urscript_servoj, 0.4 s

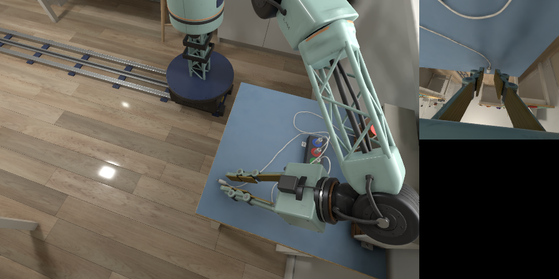R joints 53 89 22 -35 103 -46, 440 -863 40, -75 6 -66, -8 -100 0, 30. Torso joints 159. Base. Camera 431 -1031 629, -15 43 -89, 95 32 0
servoj([0.9268, 1.5559, 0.3841, -0.6159, 1.8019, -0.8002])
rq_move(212)
set_torso([0.159])
set_base([0.000, 0.000, 0.0000])

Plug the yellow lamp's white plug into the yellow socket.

servoj([0.9291, 1.6035, 0.3248, -0.6488, 1.8396, -0.8128])
set_base([0.000, 0.000, 0.0001])
